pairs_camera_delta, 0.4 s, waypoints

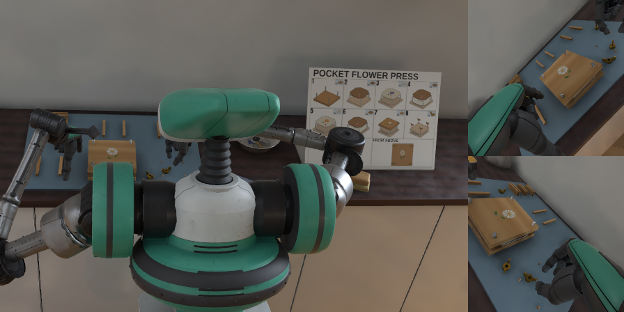R -171 5 1844, -29 78 56, -56 -61 56, 8, tips 15 30 124, 15 62 125, 6 44 75, -10 40 66, -22 39 60. L -420 15 1715, -9 79 61, -10 60 -79, 72, tips 15 13 123, 16 -106 124, 6 -44 74, -10 -40 69, -21 -39 61. Base. Camera 1184, 12 -79 -60

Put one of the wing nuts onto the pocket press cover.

R: position x=-8 y=+25 z=+19 rotation rx=+0.0 ry=-0.7 rz=-0.6 grip=+1 thumb thumb_x=+0 thumb_y=+0 thumb_z=-1 index index_x=+0 index_y=+1 index_z=+0 middle middle_x=+0 middle_y=+0 middle_z=+0 ring ring_x=+0 ring_y=+0 ring_z=+0 little little_x=+0 little_y=+0 little_z=-1 | L: position x=+0 y=+0 z=+0 thumb thumb_x=+0 thumb_y=+0 thumb_z=+0 index index_x=+0 index_y=+0 index_z=+0 middle middle_x=+0 middle_y=+0 middle_z=+0 ring ring_x=+0 ring_y=+0 ring_z=-3 little little_x=+0 little_y=+0 little_z=-1
